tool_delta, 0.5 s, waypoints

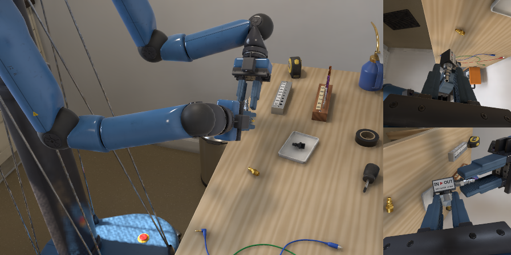R 109 628 881, 57 50 65, 14 -84 52, 20. L 108 609 930, -23 64 -73, 91 -12 -39, 27. Camera 769, -4 59 81, 100 6 0

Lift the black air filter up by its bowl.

R497502497509492485480 L503499505476510402500
